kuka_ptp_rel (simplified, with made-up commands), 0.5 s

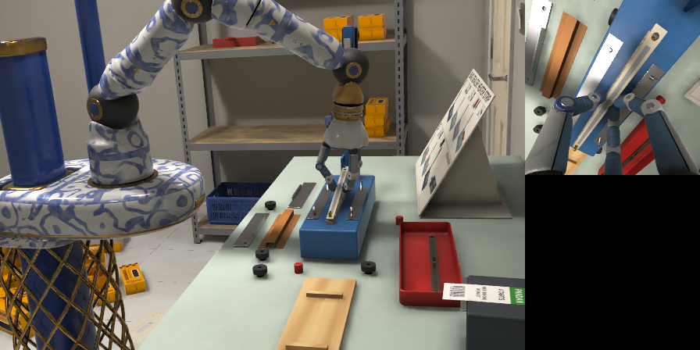R joints 20 45 32 86 -22 61 15, 561 21 965, -11 5 -99, 99 4 -11, 9, tips 0 -18 146, 6 7 144, -7 6 144. Torso joints 593. Base. Camera 764 -1236 1367, -28 92 -28, 96 27 -7

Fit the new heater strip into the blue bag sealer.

PTP_REL {A1 -2.78, A2 0.58, A3 -1.91, A4 -0.73, A5 -2.04, A6 0.87, A7 2.49}
GRIP(0.0)
